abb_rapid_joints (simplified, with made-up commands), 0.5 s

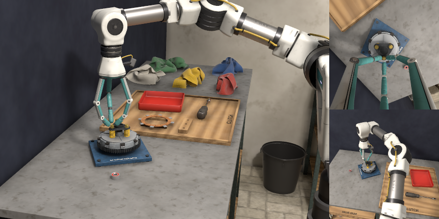R joints 119 7 -118 54 -58 84 102, 677 29 113, 0 0 -100, -46 89 0, 16, tips 0 -15 200, 12 7 200, -12 7 200. Torso joints 255. Base. Camera 274 1241 609, 18 -92 -34, -98 -20 2
MoveAbsJ [119.3,7.4,-118.2,53.6,-57.8,84.4,101.7], v10, fine, tool0;
g_MoveTo 16.0;
Set_thumb [0.0,-14.7,199.8];
Set_index [12.4,7.0,199.5];
Set_middle [-12.2,7.2,199.9];
Set_torso [255.2];
Set_base [0.0,0.0,0.0];

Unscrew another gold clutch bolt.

MoveAbsJ [120.8,6.7,-123.2,54.5,-53.4,81.6,143.4], v40, fine, tool0;
g_MoveTo 16.1;
Set_thumb [0.0,-13.9,199.0];
Set_index [12.1,6.7,199.0];
Set_middle [-12.2,7.0,199.6];
Set_torso [256.3];
